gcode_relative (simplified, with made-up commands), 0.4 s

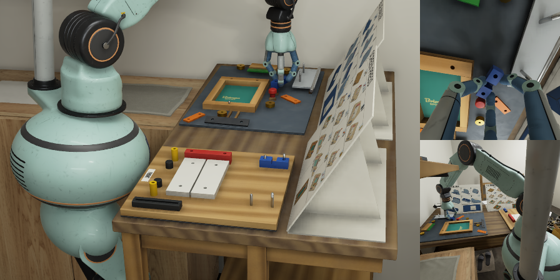R 586 80 42, 0 0 -100, 43 -90 0, 29, tips 0 -15 148, 21 15 146, -22 15 147. Base. Camera -561 -1524 766, 44 79 -42, 86 -50 -3

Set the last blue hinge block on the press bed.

G91 G1 X0.0 Y-0.1 Z38.4 A0.0 B0.0 C0.0 S11.9
M100 (thumb) 0.0 1.8 -1.6
M100 (index) -1.9 -3.3 -0.1
M100 (middle) 3.4 -2.7 0.1
